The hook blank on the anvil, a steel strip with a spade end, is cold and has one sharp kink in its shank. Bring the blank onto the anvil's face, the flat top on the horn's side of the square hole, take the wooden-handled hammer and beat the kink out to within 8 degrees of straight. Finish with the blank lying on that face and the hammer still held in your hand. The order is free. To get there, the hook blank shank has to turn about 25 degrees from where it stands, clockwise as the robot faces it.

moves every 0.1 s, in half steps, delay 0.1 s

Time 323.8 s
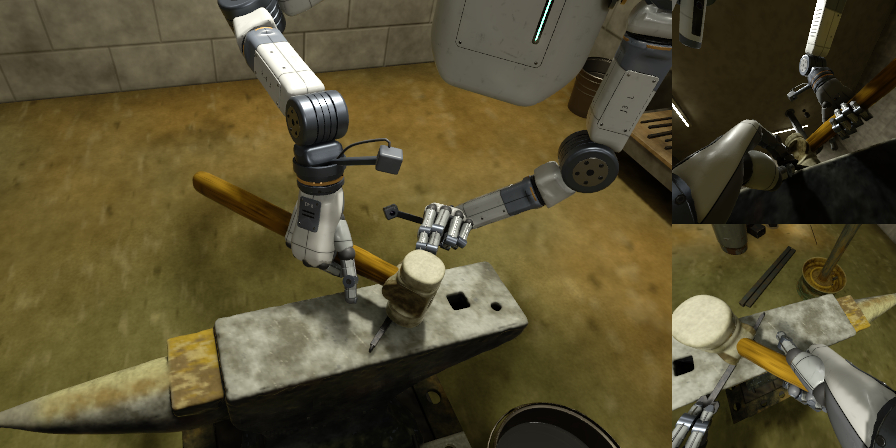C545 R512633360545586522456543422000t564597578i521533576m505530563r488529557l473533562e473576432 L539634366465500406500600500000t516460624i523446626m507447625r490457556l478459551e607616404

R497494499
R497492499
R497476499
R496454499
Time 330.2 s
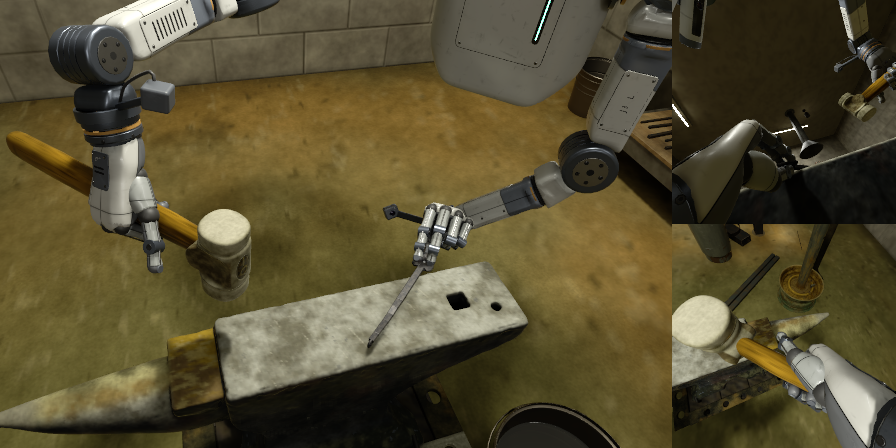C545 R455614354547585522458544421000t563597578i521533576m505530563r488529556l473533562e473562423 L539635366465500406500600500000t514460624i524447626m505447625r490457556l478459551e607616404

R502488499
hold
L500498500503500503500
L501496502508500510500
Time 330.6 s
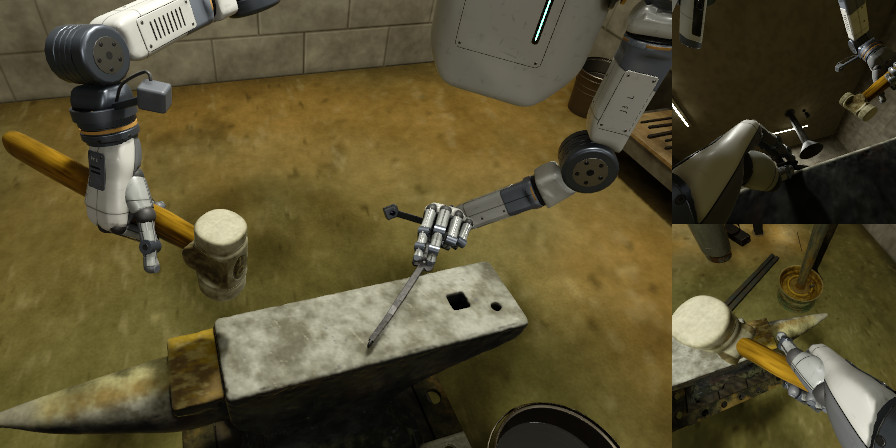C545 R455614354547586522458544421000t563597578i521533576m505530563r488529556l473533562e473562423 L539634366465500406500600501000t514460624i524447626m505447625r490457556l478459551e607616404

L501496504512502517500
L500494506518502521500
L500492506521500525500t504484494m500510494
L500492506519500525500i497510496
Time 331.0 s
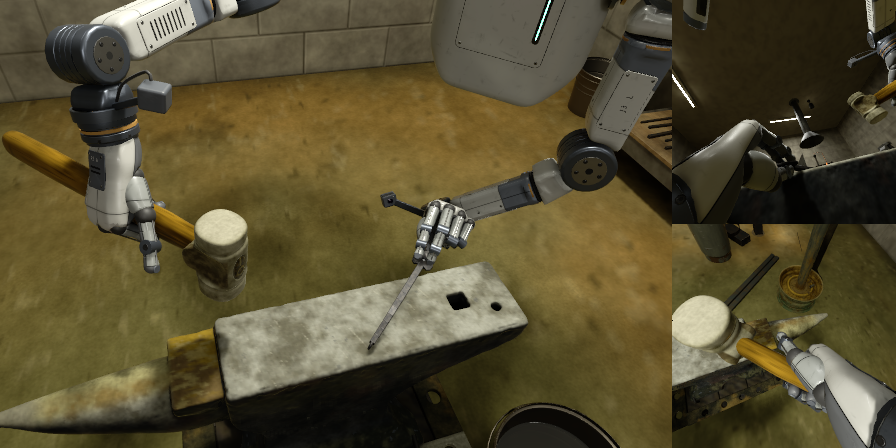C545 R455614354547586522458544421000t563597578i521533576m505530563r488529556l473533562e473562423 L539634367463507407485598513000t514461624i524448626m505448625r490457556l478459551e607616406

L500494506517502526500
L500494506518500528500m499508496
L499494504520500527500
L499494503520500527500
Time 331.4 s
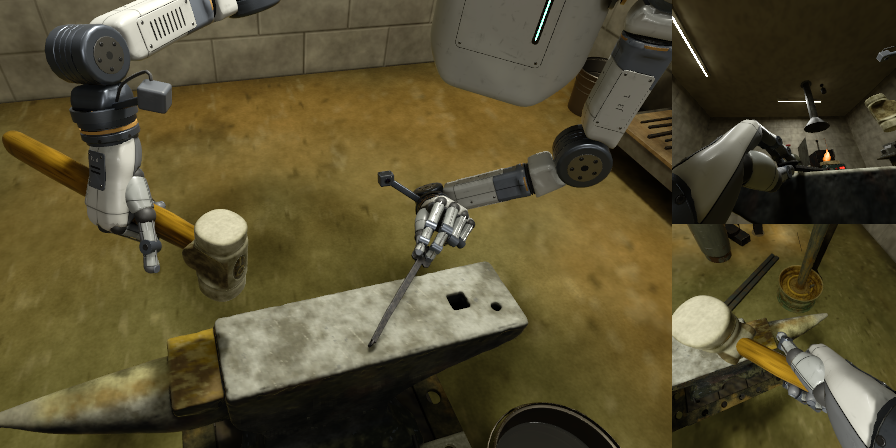C545 R455614354547586522458544421000t563597578i521533576m505530563r488529556l473533562e473562423 L538633368461513409466590527000t515461624i524448626m505448624r490457556l478459551e606616408

L498496501518500528500
L496496499518500528500
L496496499519502525500
L497496499519502525500
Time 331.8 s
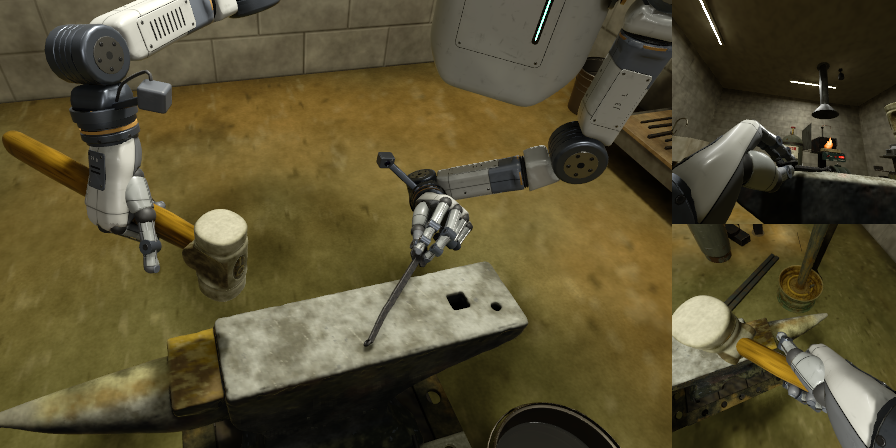C545 R455614354547586522458544421000t563597578i521533576m505530563r488529556l473533562e473562423 L537632368457518411449576540000t515461624i524448626m505448624r490457556l478459551e606616410

L497496499519500525500
L496494499521498525500
L496494499523498524500
L497492499526498521500
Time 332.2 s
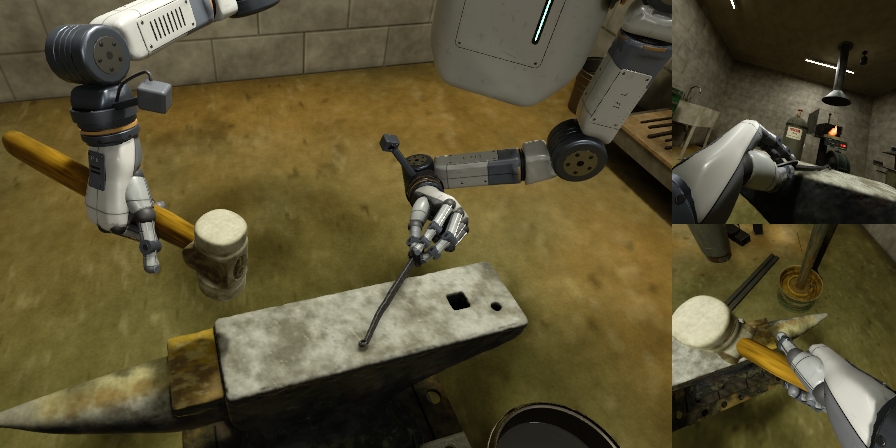C545 R455614354547586522458544421000t563597578i521533576m505530563r488529556l473533562e473562423 L536631367454524414436558550000t515461624i524448626m505448624r490457556l478459551e606616412

L497490499528496520500
L497490497528496520500
L495490497527496518500
L497490499527496518500
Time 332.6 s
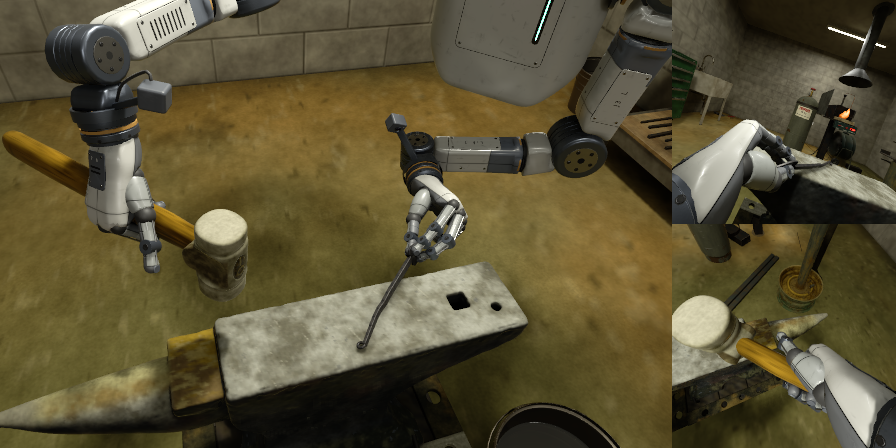C545 R455614354547586522458544421000t563597578i521533576m505530563r488529556l473533562e473562423 L535630367452535419428536559000t515461624i524448625m505448624r490457556l478459551e607616415

L497488499529498518500
L497490497529498518500e501500497
L497490497529496518500e497500491
L497490497529496518500e497500491
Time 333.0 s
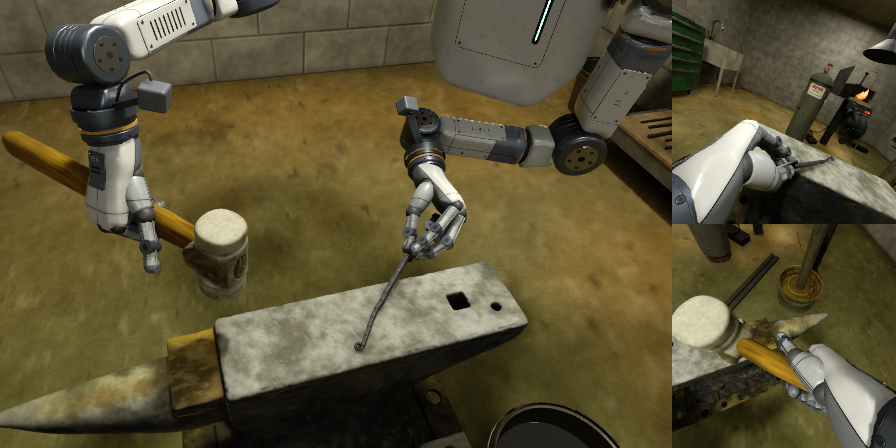C545 R455614354547586522458544421000t563597578i521533576m505530563r488529556l473533562e473562423 L534628366448545427423513563000t515461624i524448625m505448624r490457556l478459551e607616415

L497490497529498518500e496500495
L497490497529498518500e496500495
L497490499524498515500e495500497
L498494501513498508500
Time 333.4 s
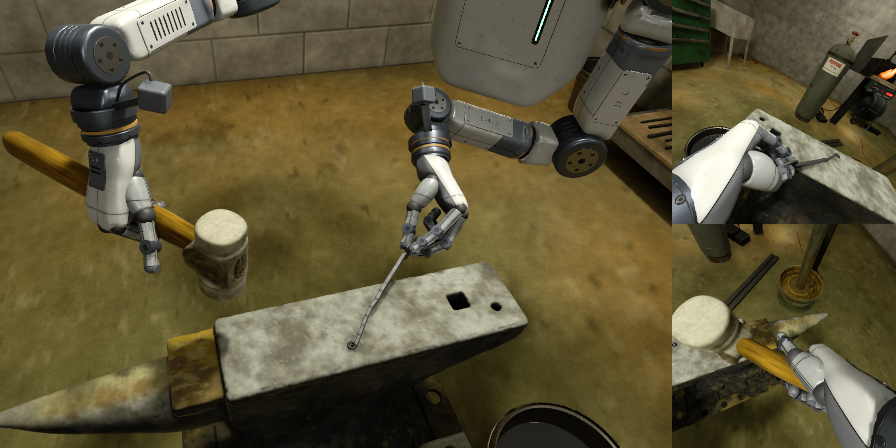C545 R455614354547586522458544421000t563597578i521533576m505530563r488529556l473533562e473562423 L533627366443553437422490562000t515461624i524448625m505448624r490457556l478459551e606616414

hold
hold
L499498498510500509500e501500491
L499496496521498518500
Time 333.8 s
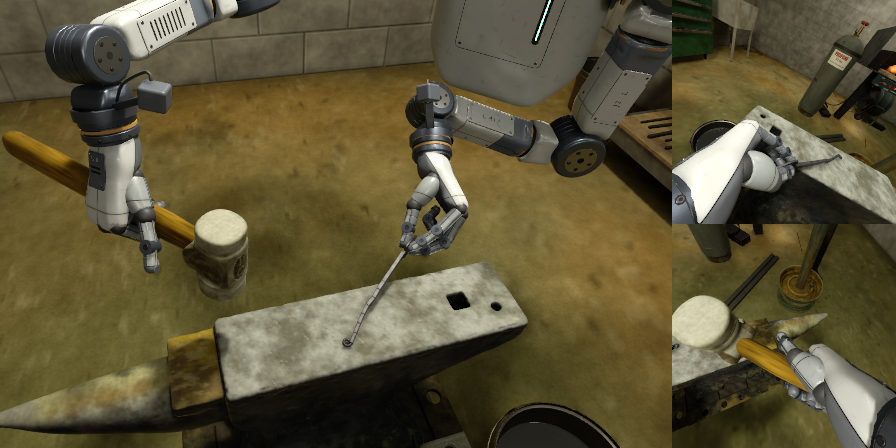C545 R455614354547586522458544421000t563597578i521533576m505530563r488529556l473533562e473562423 L533626366442554439422484560000t515461624i524448625m505448624r490457556l478459551e606616414

L499498496524496521500
L497500497523496524500e506500492
L495500497519496525500e509500476
L496500495519496525500e512500473
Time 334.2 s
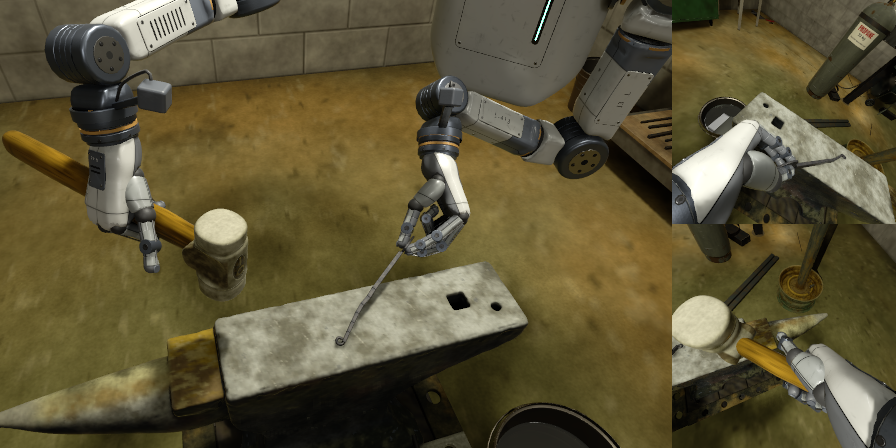C545 R455614354547586522458544421000t563597578i521533576m505530563r488529556l473533562e473562423 L532626365434552446425461554000t515461624i524448625m505448624r490457556l478459551e606616412

L497500497519498525500e513500477
L497500497519498525500
L497500497521496525500e514500491
L497500499521496525500
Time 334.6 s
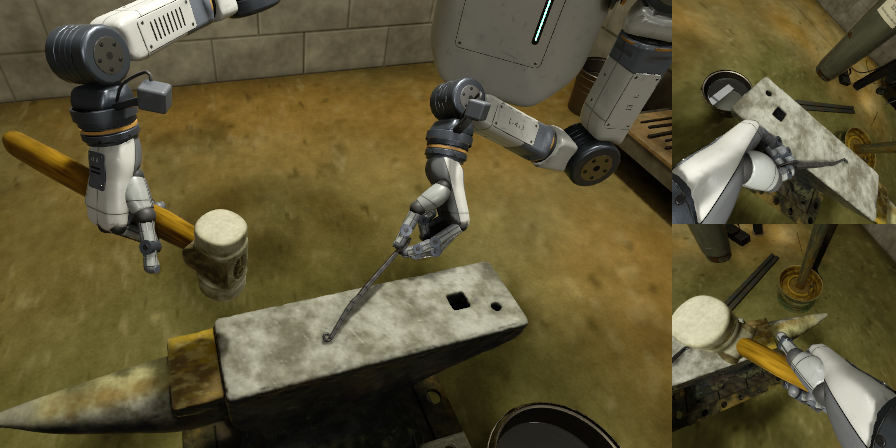C545 R455614354547586522458544421000t563597578i521533576m505530563r488529556l473533562e473562423 L530627365426547452434439544000t515461624i524448625m505448625r490457556l478459551e609616409

L495500497519496525500
L495502497519496525500e515502506
L495500497519496525500
L497500499520498527500
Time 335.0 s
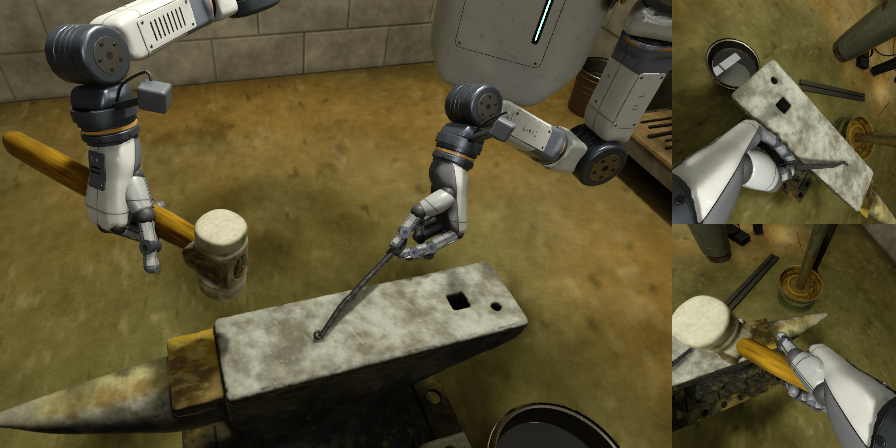C545 R455614354547586522458544421000t563597578i521533576m505530563r488529556l473533562e473562423 L529627364419539456446422531000t515461624i524448625m505448624r490457556l478459551e612616410

L497504499518498528500
L497510497514496529500
L495514497515496531500
L494518500515496531500e524498528
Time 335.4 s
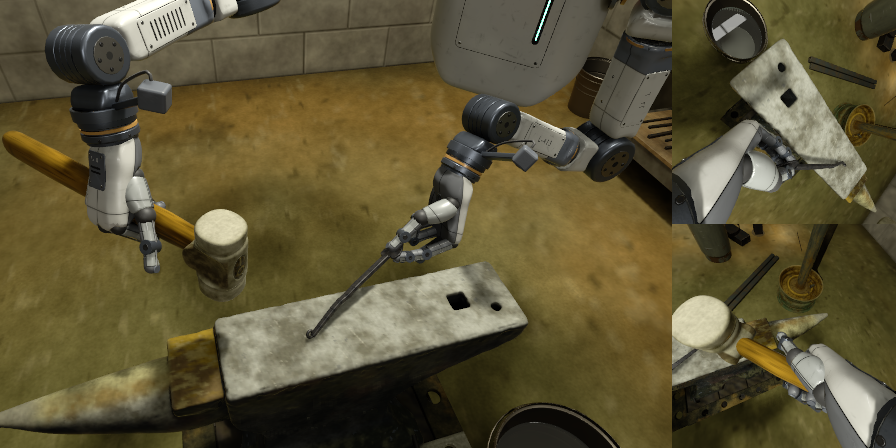C545 R455614354547586522458544421000t563597578i521533576m505530563r488529556l473533562e473562423 L527628363413526459464409519000t515461624i524448625m505448624r490457556l478459551e617616413

L496520499514498529500e522498533
L496520499512498530500e522496528
L497524499511498532500e529494522
L500526500510500535500t502482493i497510495e531494517
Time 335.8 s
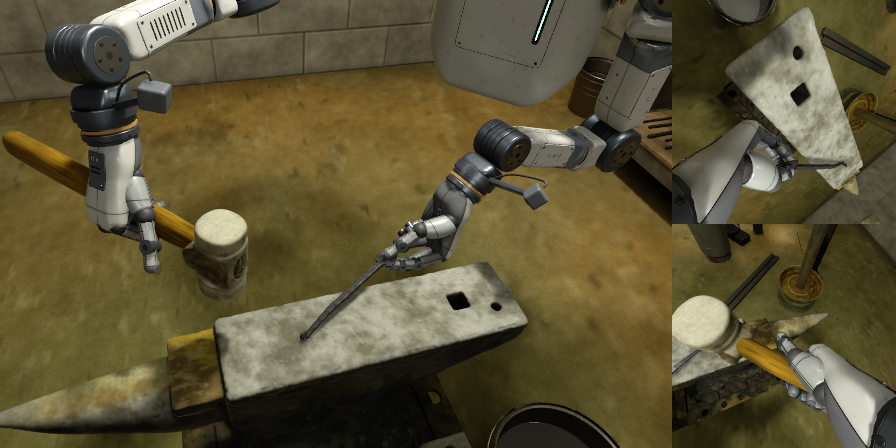C545 R455614354547586522458544421000t563597578i521533576m505530563r488529556l473533562e473562423 L526633363409509459486401509000t515461624i524448625m505448624r490457556l478459551e622615419

L500522500508500531500e525494517
L500516500504500524500e514496516
L501508502502500512500e506498511
L501502502501500504500e501500504
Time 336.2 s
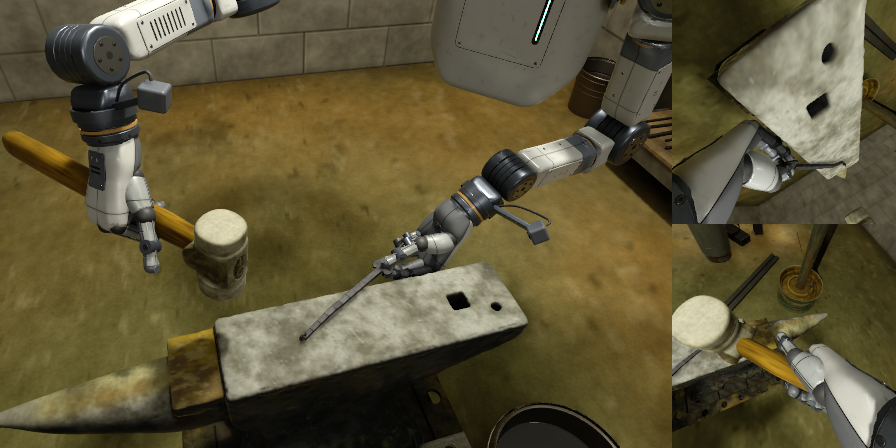C545 R455614354547586522458544421000t563597578i521533576m505530563r488529556l473533562e473562423 L526636363409495458503400504000t514461624i523448625m505448624r490457556l478459551e626615422

hold
hold
R537488504489500487500
R576486512487500481500e471518558
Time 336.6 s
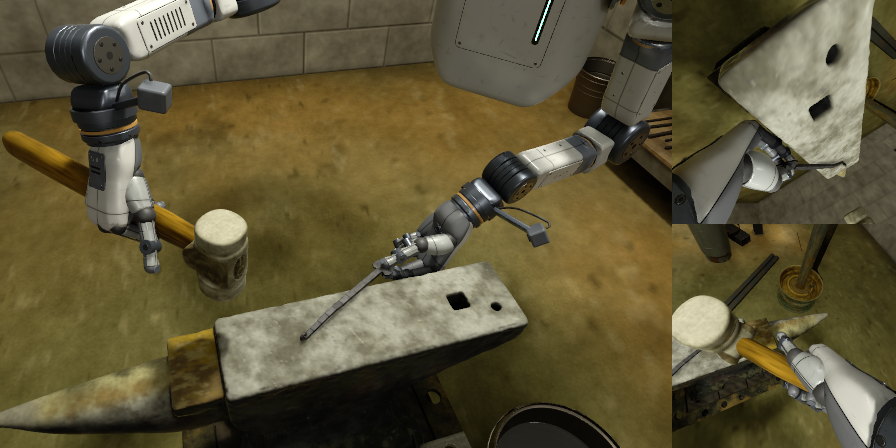C545 R457614354549585521458544420000t563597578i521533576m505530563r488529556l473533562e472563426 L526636363409495458504400504000t514461624i523448625m505448624r490457556l478459551e626615422

R595484519486498477500
R606484521483500474500
R630484524481502468500
R610558520495500497500
